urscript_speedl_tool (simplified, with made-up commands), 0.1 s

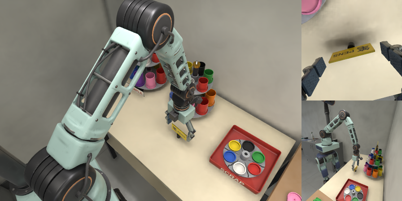R 78 838 495, 0 100 -1, 67 -1 -75, 114. Base. Camera 905, -5 78 62, 100 6 0

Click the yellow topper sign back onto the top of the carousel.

speedl(in_tool([0.000, 0.001, 0.034, 0.02, 0.02, -0.04]), a=5)
rq_move(114)
set_base([0.000, 0.000, 0.00])
